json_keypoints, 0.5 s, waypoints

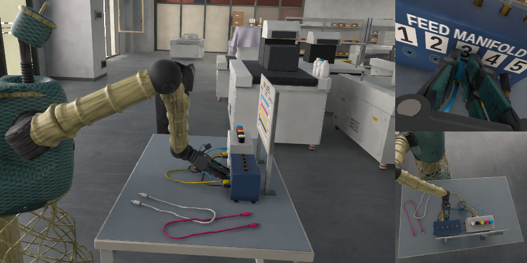R 839 -157 72, 83 -31 -46, -36 -93 -1, 14. Base. Camera 265 -1497 726, 30 91 -30, 95 -30 3
{"arm": {"points": [739.2, -119.2, 127.6, 844.7, -141.1, 72.1, 832.7, -172.6, 71.9]}, "base": [0.0, 0.0, 0.000]}

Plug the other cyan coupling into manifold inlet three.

{"arm": {"points": [739.6, -119.2, 128.4, 848.3, -131.2, 71.8, 828.8, -182.5, 71.8]}}
